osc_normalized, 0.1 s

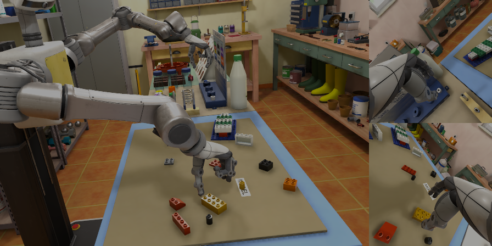R 637 -493 71, 1 0 -100, 83 55 1, 75, tips 11 5 134, 26 97 135, 7 97 135, -11 43 71. L 684 271 228, 0 0 -100, -98 21 0, 44, tips 14 -21 134, 26 -81 135, 7 -81 135, -11 -44 71. Base. Camera 575 -1170 520, 0 93 -37, 99 -4 -9

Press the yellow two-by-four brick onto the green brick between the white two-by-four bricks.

[-0.006, -0.037, -0.001, -0.004, -0.001, 0.019, -0.45, 0.000, 0.000, 0.000, 0.000, 0.000, 0.000, 0.000, 0.000, 0.000, 0.000, 0.000, 0.000, 0.000, -0.002, 0.000, 0.000, 0.000, 0.000, 0.15, 0.000, 0.000, 0.000, 0.000, 0.000, 0.000, 0.000, 0.000, 0.000, 0.000, 0.000, 0.000, 0.000, 0.000, 0.000]
